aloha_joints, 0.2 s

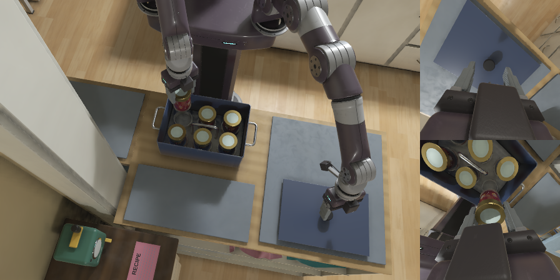R joints -26 8 28 108 0 35 -19, 358 -45 199, 0 0 -100, 71 -71 0, 58. L joints 27 63 16 42 0 43 0, 608 474 102, 24 13 -96, 46 -89 0, 65. Torso joints 836. Base. Camera 869 96 1080, -39 -3 -92, -18 98 4
[0.479, 1.100, 0.273, 0.740, -0.004, 0.749, 0.003, 0.69, -0.449, 0.138, 0.493, 1.894, 0.001, 0.618, -0.338, 0.62, 0.836, 0.000, 0.000, 0.000]

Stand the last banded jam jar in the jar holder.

[0.479, 1.101, 0.272, 0.738, -0.005, 0.750, 0.003, 0.69, -0.451, 0.168, 0.519, 1.890, 0.001, 0.567, -0.336, 0.53, 0.836, 0.000, 0.000, 0.000]
